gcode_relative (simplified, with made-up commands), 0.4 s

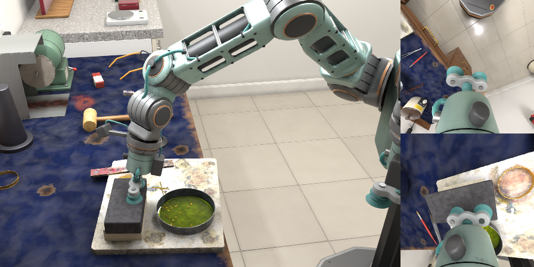R 577 -500 68, 31 -5 -95, -76 -62 -22, 0. L 554 -21 272, 0 0 -100, 0 100 0, 40. Camera 1065 35 666, -68 -50 -53, -59 80 0

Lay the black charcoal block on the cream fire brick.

T1 G91 G1 X-0.7 Y0.1 Z25.4 A0.0 B1.3 C0.1 S40.0
T2 G91 G1 X0.2 Y-0.4 Z-0.1
